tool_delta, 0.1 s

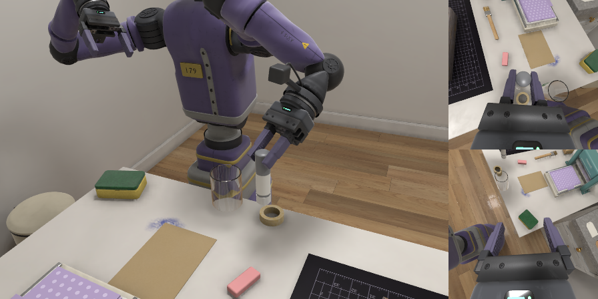R -244 174 752, 40 64 -66, -70 -25 -67, 68. L 44 297 497, -63 57 -52, -63 0 77, 24. Camera 459, -3 49 87, 100 6 0

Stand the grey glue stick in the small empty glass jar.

R500500499500500500500 L518540485493500505476
